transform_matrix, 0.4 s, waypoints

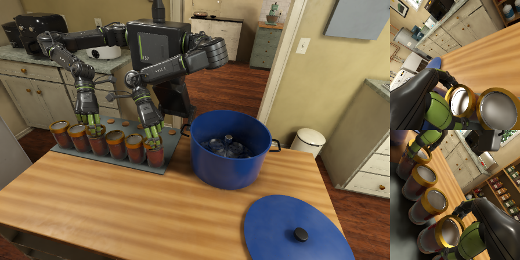R 528 -50 128, 17 1 -98, 72 68 13, 64, tips 15 6 125, 24 85 125, 6 86 125, -10 43 56, -22 42 51. L 513 189 129, 2 19 -98, -73 -67 -14, 64, tips 15 -7 125, 24 -86 125, 6 -85 125, -11 -43 56, -22 -42 51. Base. Camera 995 482 596, -77 -21 -60, -30 95 5
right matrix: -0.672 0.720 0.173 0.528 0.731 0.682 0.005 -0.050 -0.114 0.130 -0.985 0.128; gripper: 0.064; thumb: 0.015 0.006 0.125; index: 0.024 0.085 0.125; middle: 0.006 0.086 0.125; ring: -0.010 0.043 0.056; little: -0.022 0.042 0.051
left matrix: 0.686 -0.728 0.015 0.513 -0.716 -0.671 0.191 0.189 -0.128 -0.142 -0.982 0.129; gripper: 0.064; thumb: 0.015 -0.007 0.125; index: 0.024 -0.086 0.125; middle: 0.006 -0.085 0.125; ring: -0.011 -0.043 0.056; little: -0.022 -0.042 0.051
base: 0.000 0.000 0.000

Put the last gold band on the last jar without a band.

right matrix: -0.677 0.724 0.131 0.536 0.731 0.682 0.002 -0.051 -0.088 0.097 -0.991 0.120; gripper: 0.050; thumb: 0.016 0.031 0.122; index: 0.023 0.072 0.124; middle: 0.006 0.074 0.123
left matrix: 0.686 -0.728 0.013 0.513 -0.720 -0.676 0.156 0.197 -0.105 -0.117 -0.988 0.121; gripper: 0.050; thumb: 0.016 -0.032 0.122; index: 0.023 -0.074 0.125; middle: 0.006 -0.072 0.123; ring: -0.010 -0.042 0.056; little: -0.021 -0.041 0.052
